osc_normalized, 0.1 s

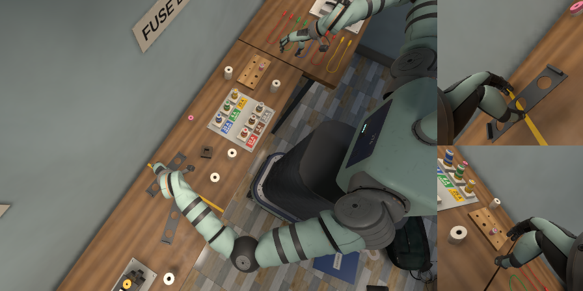R 426 -299 152, 0 0 -100, 99 16 0, 47, tips 12 10 105, 18 69 106, 3 69 106. L 612 370 30, 0 -1 -100, -99 11 0, 45, tips 12 -11 104, 18 -69 105, 3 -68 105. Base. Camera 370 397 860, 14 -27 -95, -86 -51 2

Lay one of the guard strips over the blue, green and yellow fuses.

[0.000, 0.000, 0.000, 0.000, 0.000, 0.000, -0.17, 0.000, 0.000, 0.000, 0.000, 0.000, 0.000, 0.000, 0.000, 0.000, 0.000, 0.000, -0.033, 0.000, 0.000, 0.000, -0.14, 0.000, 0.000, 0.000, 0.000, 0.000, 0.000, 0.000, 0.000, 0.000, 0.000, 0.000, 0.000]
